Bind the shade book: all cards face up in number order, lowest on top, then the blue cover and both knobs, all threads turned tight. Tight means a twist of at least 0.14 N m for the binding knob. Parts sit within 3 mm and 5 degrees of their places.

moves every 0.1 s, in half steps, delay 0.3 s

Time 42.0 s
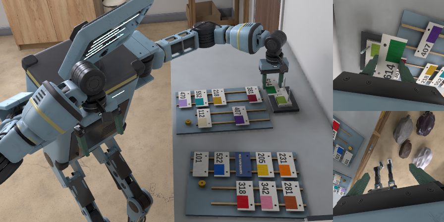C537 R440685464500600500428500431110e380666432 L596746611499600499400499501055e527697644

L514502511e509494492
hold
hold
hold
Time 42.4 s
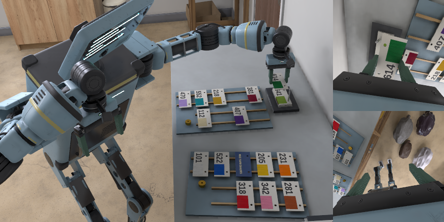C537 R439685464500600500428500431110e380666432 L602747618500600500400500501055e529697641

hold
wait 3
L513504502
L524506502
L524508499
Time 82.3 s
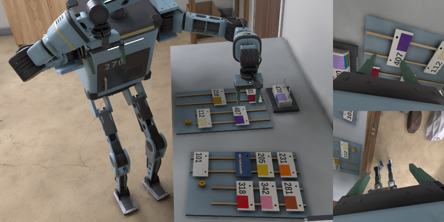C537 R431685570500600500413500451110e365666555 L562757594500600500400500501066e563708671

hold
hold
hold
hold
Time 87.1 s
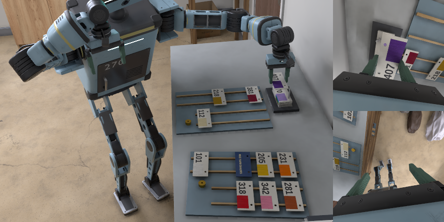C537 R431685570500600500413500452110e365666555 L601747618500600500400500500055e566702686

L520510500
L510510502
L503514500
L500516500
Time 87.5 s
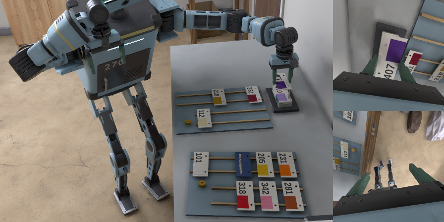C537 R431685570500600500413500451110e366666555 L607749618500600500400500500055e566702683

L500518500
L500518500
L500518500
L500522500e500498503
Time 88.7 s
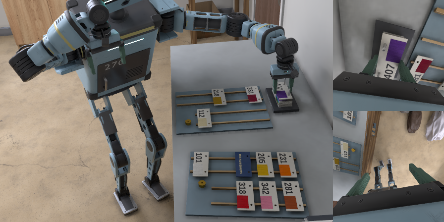C537 R431685570500600500413500452110e366666555 L607761618500600500400500500055e566706683

hold
L500500500500500500511
hold
hold
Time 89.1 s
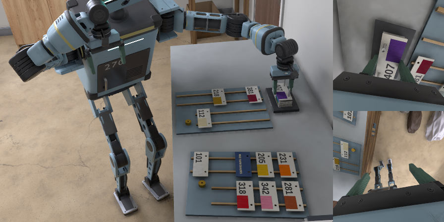C537 R431685570500600500413500451110e366666555 L607761618500600500400500500056e566706683

hold
L500494500
L497468500
L493438501
L472424511
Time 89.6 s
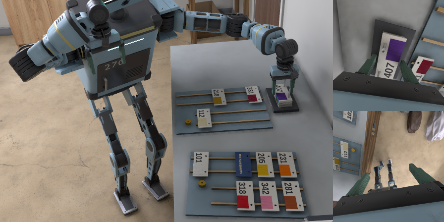C537 R431685570500600500413500451110e366666555 L607761618500600500400500500066e566706683

L443432522
L418460530
L403492536
L405522537500502503500
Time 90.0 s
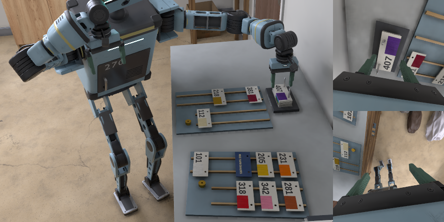C537 R431685570500600500413500451110e366666555 L602748620500600500400500500066e567702689

L416542532
L445554521
L476556510e497504517
L493542504
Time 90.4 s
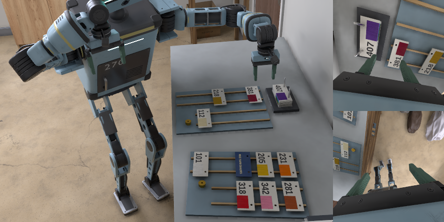C537 R431685570500600500413500451110e366666555 L583748627501600500400501501066e566702703

L497526500
hold
hold
L500500500
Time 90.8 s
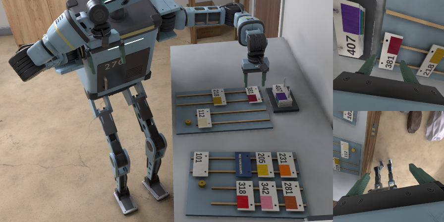C537 R431685570500600500413500451110e365666555 L578758629500600500400500501066e566703705

hold
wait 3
L499520499
L497540497
L499544499501500499500
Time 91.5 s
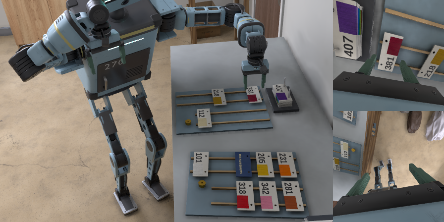C537 R431685570500600500413500452110e365666555 L577759629500600500400500501066e566703705

L500536500
L500528500
L500520500
hold
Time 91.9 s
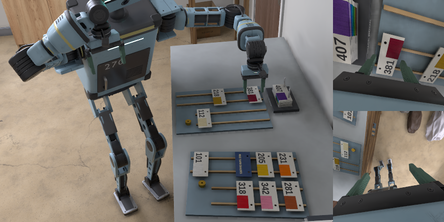C537 R431685570500600500413500452110e365666555 L577766629500600501400500501066e566706705

hold
L500500500
hold
L500500500500500500482
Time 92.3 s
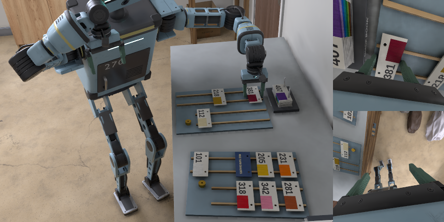C537 R431685570500600500413500451110e365666555 L577770629500600500400500501066e565706704

hold
hold
hold
L500496500
L500474500500500500492
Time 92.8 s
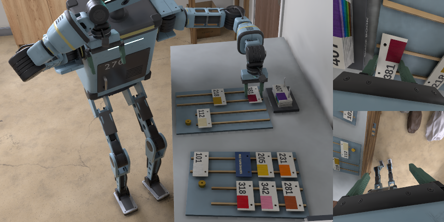C537 R431685570500600500413500451110e365666555 L577770629500600500400500501055e565706704

L501446499
L510422496
L520414492
L541424482
L561444471500500500500e505486456
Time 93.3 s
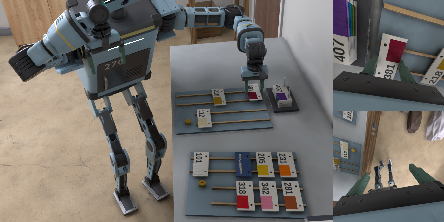C537 R431685570500600500413500451110e365666555 L577762629500600500400500501055e566704704

L575468466e503490446
L577488467e502496442
L561500474
L545500481
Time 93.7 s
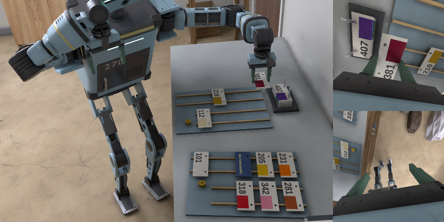C537 R431685570500600500413500452110e365666555 L590747623500600500400500501055e567701696

L530500488
L516502493
L507502496
hold
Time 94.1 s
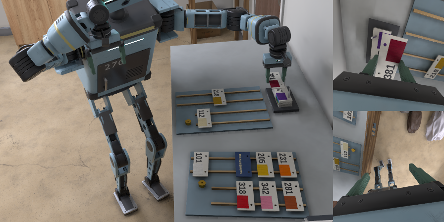C537 R431685570500600500413500451110e366666555 L600746619500600500400500501055e566701687

hold
hold
hold
hold
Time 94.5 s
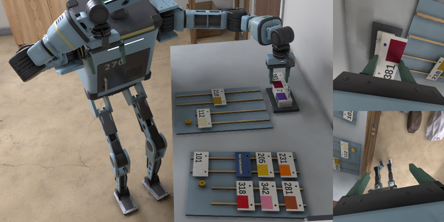C537 R431685570500600500413500451110e366666555 L601747618500600500400500501055e566701686

hold
L514504500
L527508502
L527510502
L520510500
L510512499500498500500
L503514500
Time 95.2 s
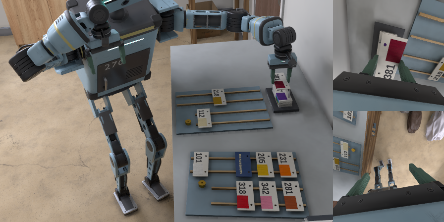C537 R431685570500600500413500451110e365666555 L606748618500600500400500501055e566702684

L500516500
L500516500
L500518500
L500520500
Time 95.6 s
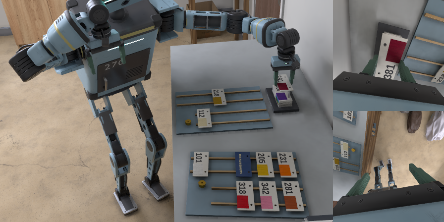C537 R431685570500600500413500452110e365666555 L607751618500600500400500500055e566703683

L500522500
L500524500
L500524500
L500522500
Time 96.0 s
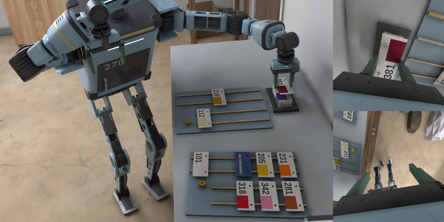C537 R431685570500600500413500452110e365666555 L607755618500600500400500500055e566704683

L500514500
L500510500
hold
hold
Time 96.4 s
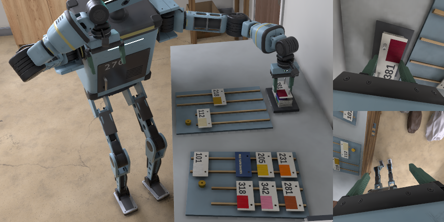C537 R431685570500600500413500452110e365666555 L607760618500600500400500500055e566706683

hold
L500502500500500500511
hold
hold
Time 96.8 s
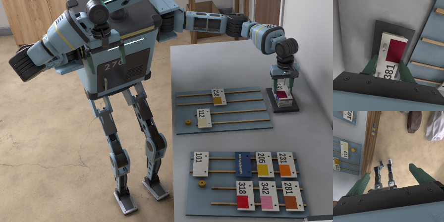C537 R431685570500600500413500451110e365666555 L607760618500600500400500500055e566706683

hold
L500486500
L500460500500496500500
L490440493500492500500
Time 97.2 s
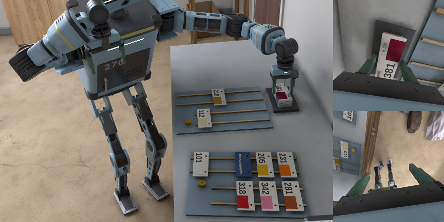C537 R431685570500600500413500452110e366666555 L607761618500600500400500500066e566707683

L473430481500488500500e501470496
L457442467500486500500
L443466458500488500500
L443490458500490500500
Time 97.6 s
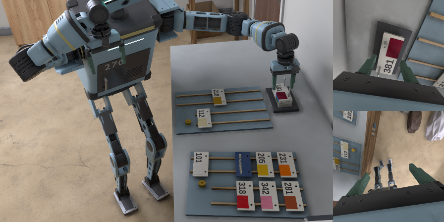C537 R431685570500600500413500452110e365666555 L605751617500600500400500496066e566702683

L457500467500492500500
L472502477
L482502487500498503500
L490500493
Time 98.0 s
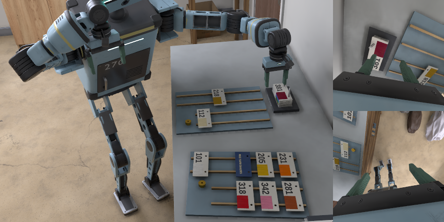C537 R431685570500600500413500451110e365666555 L593745608501600500401501487066e566702679

hold
hold
L500500500
hold
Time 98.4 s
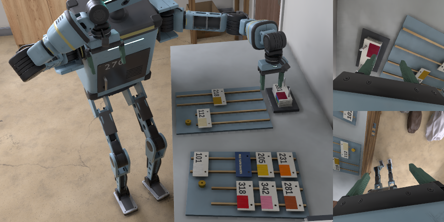C537 R431685570500600500413500451110e365666555 L591745606500600500401500486066e565702678

B503499499
B509496496
B519491491
B529486486
B537483482
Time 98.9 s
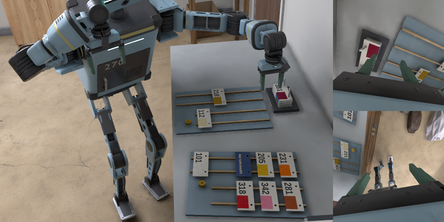C537 R431685568500600499412499452110e365666553 L590745603499600499401499486066e565702676

B545479478
B551476476
B556473473
B559472471
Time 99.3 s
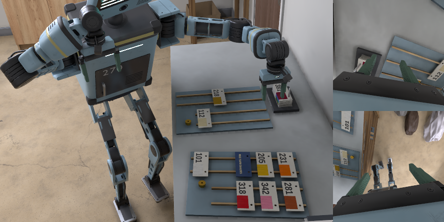C537 R426685551500600499410500457110e360666540 L588745578499600500400499491066e566702651

B560472471
B561471471
B558472472
B555474473
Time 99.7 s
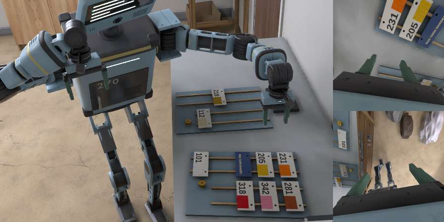C537 R415685519500600500406500465110e350666517 L579745531499600500400499501066e565702611

B549477476
B544479479
B536483482
B527487486
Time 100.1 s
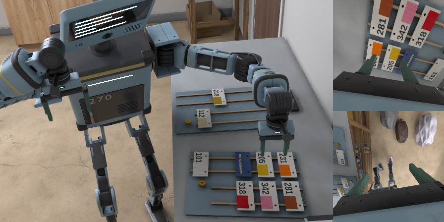C537 R405686496500600500404500472110e338666497 L569745497499600500400499508066e560702573

B518492491
B508497497
hold
L501500504
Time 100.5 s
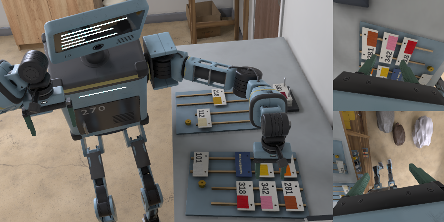C537 R398686483500600500403500476110e331666487 L562745476500600500401500512066e556702553

hold
hold
hold
hold
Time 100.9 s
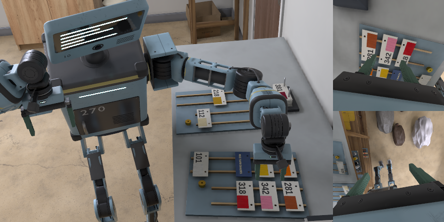C537 R399685484500600500403500476110e331666486 L562745477499600500401499512066e556702553

hold
L501526501
L503554503
L504560504
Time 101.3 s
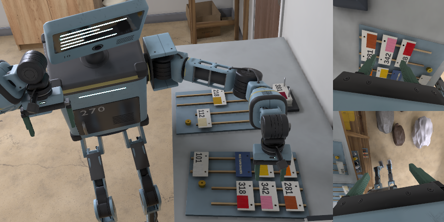C537 R399685484500600500403500476110e331666486 L562745477499600500401499512066e556702553

L503546503499498499500
L501530501
L501518501
L501510501
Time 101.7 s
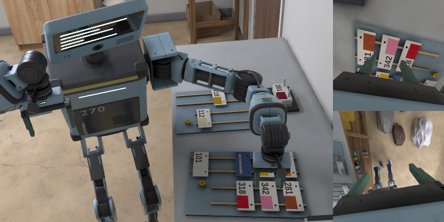C537 R399685484500600500403500476110e331666486 L563756477500600500401500512066e557706554

hold
hold
hold
hold
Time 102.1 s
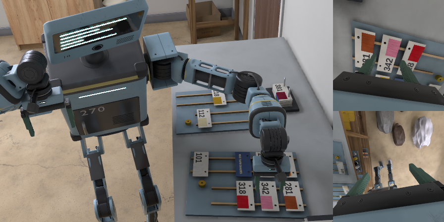C537 R399685484500600500403500476110e331666486 L563759478500600500401500511066e557707555

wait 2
L501520504
L503538506
L503544506
L501536504
L500528503
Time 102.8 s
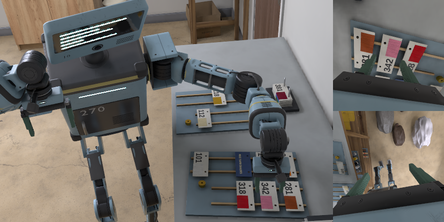C537 R399685484500600500403500476110e331666486 L563764478500600500401500511066e557709555

L500518500
L500510500
L500504500
hold
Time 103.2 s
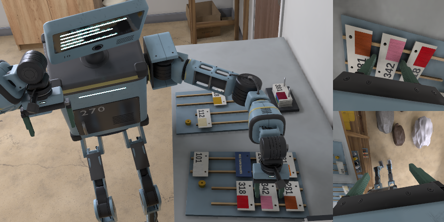C537 R399685484500600500403500476110e331666486 L563769479500600500401500511066e556711556

hold
L500500500500500500482
hold
hold
hold
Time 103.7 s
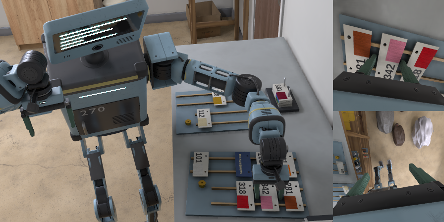C537 R399685484500600500403500476110e331666486 L563770479500600500401500511062e556712556

L500482500
L501454501500498500492
L510442524e515472521
L520454561e528472557
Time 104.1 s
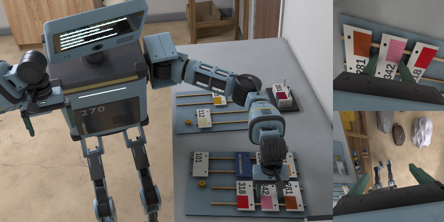C537 R399685484500600500403500476110e331666486 L563768479500600500401500511055e557711556

L529474589501498501500e532478587
L533488599
L534496601500498500500
L534498601500498500500
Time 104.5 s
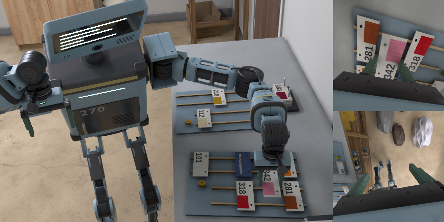C537 R399685484500600500403500476110e331666486 L567759490500600500401500510055e561706567

L534498601501498501500
L533500599501498501500
L533500599500498500500
L534500601500498500500
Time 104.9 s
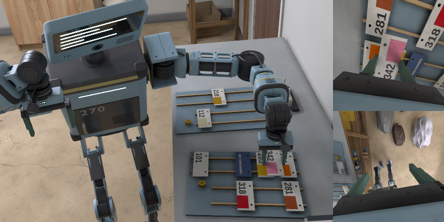C537 R399685484500600500403500476110e331666486 L575758515500600500400500508055e565701589

L534498601500498500500
L534494601501496499500
L533488599e475468577
L531484601501498501500e472472572
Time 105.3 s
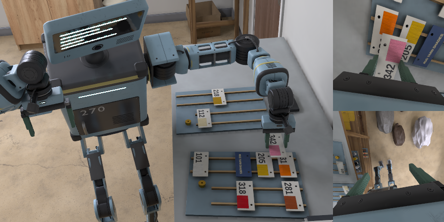C537 R399685484500600500403500476110e331666486 L581758534500600500400500507055e563693608

L529476601e468472570
L526468598500498500500e464470569
L526466598e461470563
L524466599500498500500e460476559
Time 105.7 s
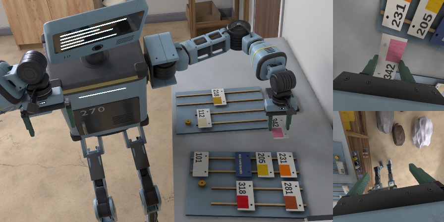C537 R399685484500600500403500476110e331666486 L589754558500600500400500505055e556686624

L523472598e460480553
L523478601501498499500e458484552
L521488602
L521494605501496501500
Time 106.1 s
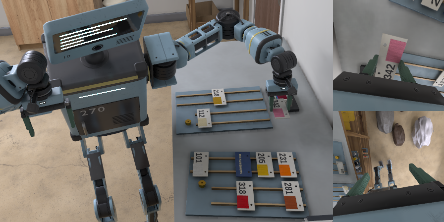C537 R399685484500600500403500476110e331666486 L593747577500600500400500504055e547681638

L520498606
L520500603500498500500
L517502589
L512502569501498499500e480506520
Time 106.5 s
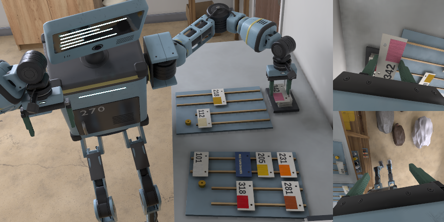C537 R399685484500600500403500476110e331666486 L598746600499600500400499502055e539678647

L508500548
L505500528
L503500514
L501500504
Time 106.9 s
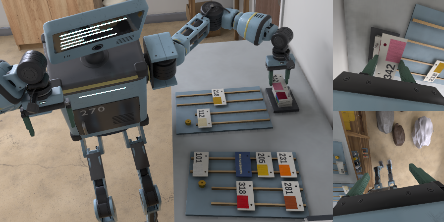C537 R399685484500600500403500476110e331666486 L601746616500600500400500501055e534679652

hold
hold
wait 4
L516506502
L528510503
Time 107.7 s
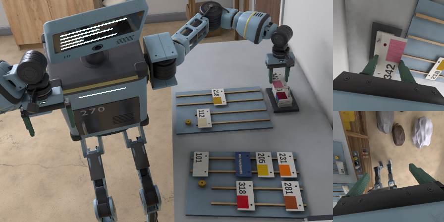C537 R399685484500600500403500476110e331666486 L601746617500600501400500501055e533679652

L528512503
L521512502
L510512502
L503514500
